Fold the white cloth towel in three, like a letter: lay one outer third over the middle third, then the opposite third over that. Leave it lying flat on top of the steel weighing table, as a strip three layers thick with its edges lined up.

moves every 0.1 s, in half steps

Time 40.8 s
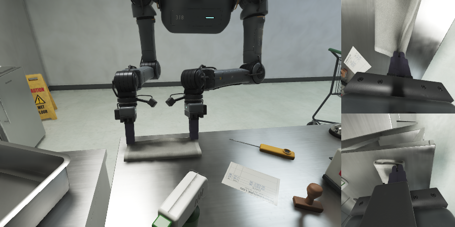C528 R465604388505593463488538592003e474567495 L523604395505592462488538592003e594562465

R499508508472500496500e518502557 L499508508472500496500
R497506503482500498500e511500534 L499506504484502498500
hold
L499500502500500500500
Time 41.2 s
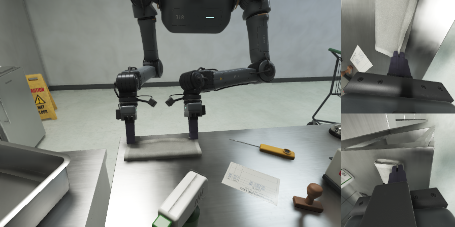C528 R465605389507588453488548587003e477567503 L523605396506588453489547587003e601558459

hold
L500500500
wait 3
R500500500500500500515 L500500500500500500515
hold
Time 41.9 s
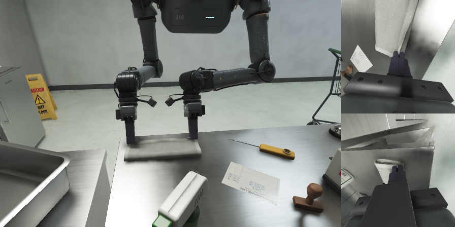C528 R465605389507588453488547587003e477567503 L523605396506588453489548587003e601558459

hold
hold
hold
hold
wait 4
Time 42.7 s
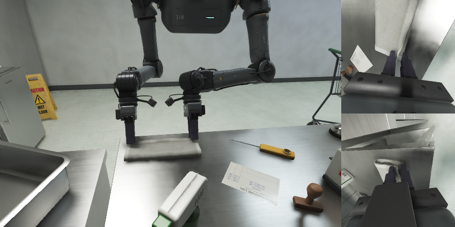C528 R465605389507588453488547587018e477567503 L523605396506588453489548587018e601558459

R499494502506500500500 L499496502506500500500
R497486508518500502500 L499486508518500502500
R497484509528500504500 L500484511528500504500
R493492513532500505500 L502492513530500504500
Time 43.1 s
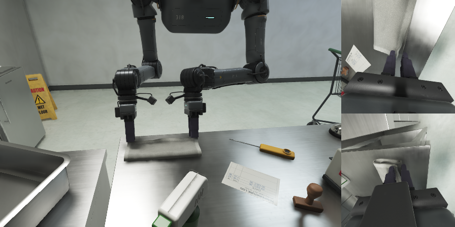C528 R465603390506592461488539591018e475567497 L523603397505592461489539591018e595561465

R493502513532500505500 L502502513530500504500
R495510513532500505500 L502508513531500502500
R497514509528500504500 L500516511528500504500
R499520508521500501500 L500522506520500503500
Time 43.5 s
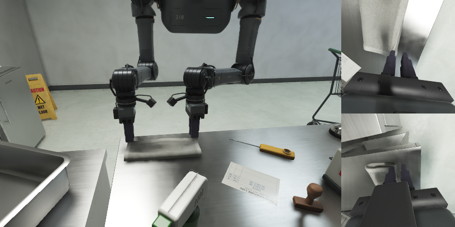C528 R464604392502599484487516598018e471566488 L523604400502599484488516598018e584564472

R500520506513500500500 L502520507513500500500
L501510504
R500490500 L499490502
R499468502494500500500 L499468502494500500500
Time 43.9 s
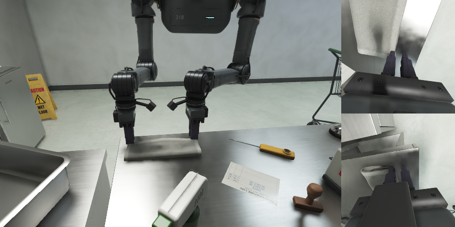C528 R463606393502600492487508599018e471566486 L523606401501600492488508599018e581564473

R501446504485500499540 L501446503485500499540
R501430509480500497540 L500430506478500496540
R499430508476500496540 L499428508476500496540e546492472
R498438506477500498540 L500436506478500496540e540490472
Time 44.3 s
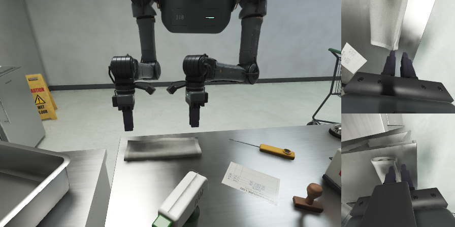C528 R463592395504597478487522597018e476566492 L523592402503597477488523597018e590563468

R498458506485500499540 L498458506485500499540e528492476
R499482502494500500540 L499482502494500500540
R501496498498500499531
hold
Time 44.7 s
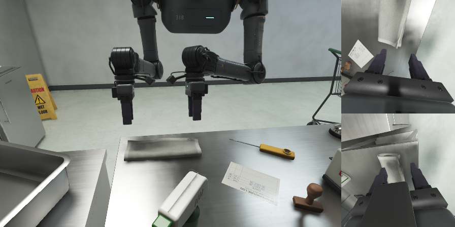C528 R463586395504596471487529595068e478566494 L523586403504595470488530595058e594561464

hold
hold
hold
hold
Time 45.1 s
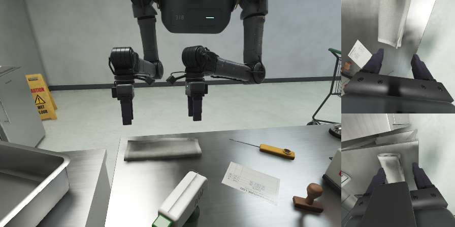C528 R463586395504596471488529595070e478566494 L523586403504596471489530595070e594561464

hold
hold
hold
hold
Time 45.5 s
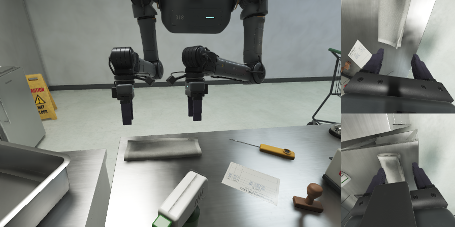C528 R463586395504596471488529595070e478566494 L523586403504596471489529595070e594561464

hold
hold
hold
hold
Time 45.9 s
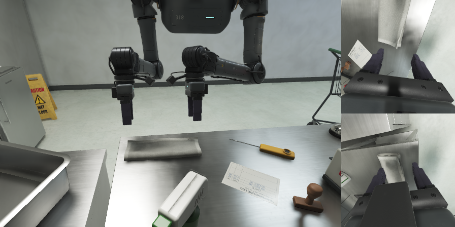C528 R463586395504596471488529595070e478566494 L523586403504596471489529595070e594561464

done
